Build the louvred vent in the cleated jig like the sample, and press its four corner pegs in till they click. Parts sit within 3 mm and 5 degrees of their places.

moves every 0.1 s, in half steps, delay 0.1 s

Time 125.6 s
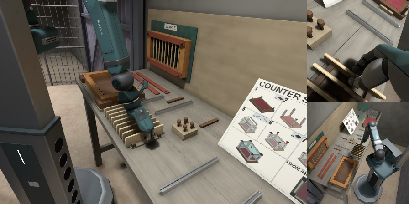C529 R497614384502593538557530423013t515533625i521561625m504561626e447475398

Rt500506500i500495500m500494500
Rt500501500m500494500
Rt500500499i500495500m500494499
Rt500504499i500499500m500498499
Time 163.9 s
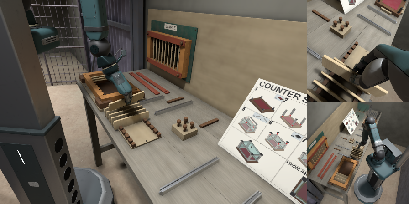C529 R473591418507589545557533425002t515537624i521554626m504555625e440449416

R457478599514500503500
R465480603513500505500
R474484607513500505500
R477488610513500505500
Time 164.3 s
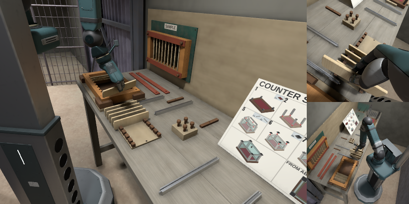C529 R464586437505585552556541428002t515537624i521554626m504555625e437443429

R477490612513498507500
R471492610512498509500
R465492609512498509500
R460494606510498509500
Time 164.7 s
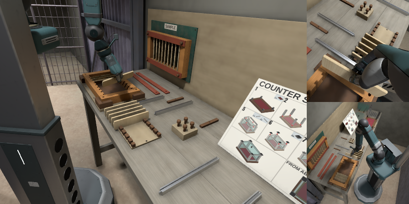C529 R459584459501580560554550432002t515537624i521554626m504555625e433441445

R452500604510498509500
R447508600508498510500
R443518597508498510500
R443526591506498510500
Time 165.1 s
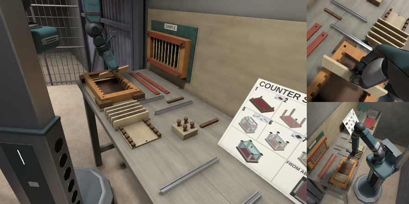C529 R449584480495576565551558437002t515537624i521554626m504555625e428440460

R448542578506498508500
R458552562505498505500
R471548542
R484538525501500502500
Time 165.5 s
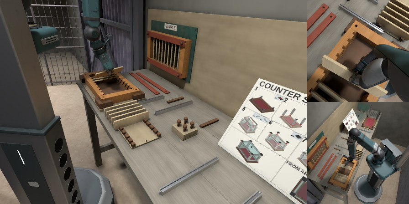C529 R439592496490573568549563439002t515537624i521554626m504555625e425448475

R491520510
hold
R500500500
hold
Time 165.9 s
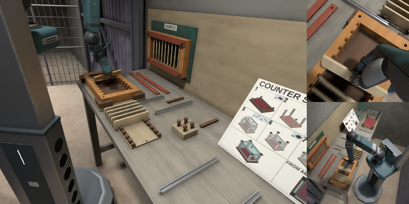C529 R436597499489572568548564440002t515537624i521554626m504555625e426453480

hold
Rt503513496
R500502502500502502500
R499508504499506506500
R499514506496508509500
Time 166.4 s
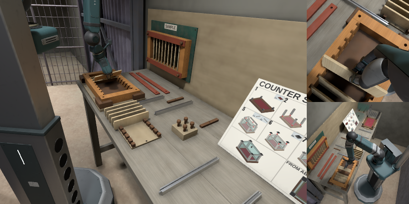C529 R436597499489572568547564439002t515537624i521554626m504555625e426453480

R496518507493508511500
R496520507496508507500
R497520505499504504500
R497518503
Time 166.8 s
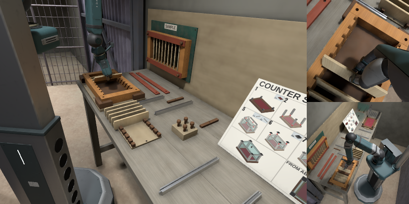C529 R436601501489574567539565435002t515537624i521554626m504555625e426456482

R497516503
R499512504
R497508505
R497508505
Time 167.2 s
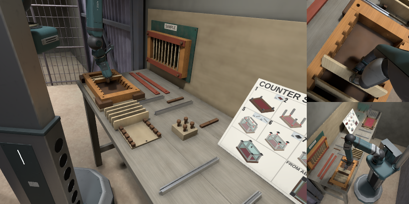C529 R435604502488574567539565435002t515537624i521554626m504555625e427459484

R496508507
R496510509
R494514509
R491518512500500500500
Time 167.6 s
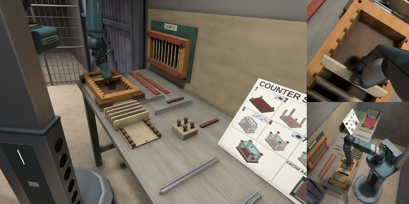C529 R434606503488573567539565435002t515537624i521554626m504555625e426461486

R490520516
R490522516502500500500
R488522514
R491516510
